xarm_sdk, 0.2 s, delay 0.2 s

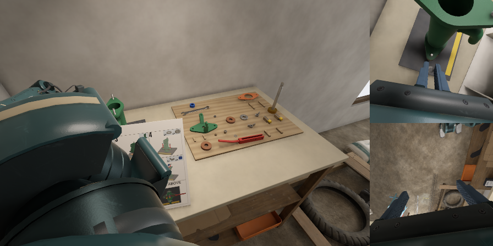R 357 -382 429, 0 0 -100, 0 100 0, 110. L 102 753 130, 50 -8 -86, -16 -99 0, 14. Base. Head 54 40. Camera 79 69 616, 45 62 -64, 81 -58 0
right.set_servo_cartesian([356.8, -381.9, 428.8, 180.0, 0.0, -180.0])
right.set_gripper_position(850)
left.set_servo_cartesian([101.6, 753.3, 129.9, 179.9, -30.1, -8.9])
left.set_gripper_position(107)
base.move(0.0, 0.0, 0.0)
head.move(54.4, 40.1)

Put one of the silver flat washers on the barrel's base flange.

right.set_servo_cartesian([356.7, -382.3, 428.7, 180.0, 0.0, -180.0])
left.set_servo_cartesian([116.9, 750.4, 129.1, 179.9, -29.9, -9.1])
left.set_gripper_position(79)
base.move(0.2, -0.1, 0.0)
head.move(54.3, 40.1)
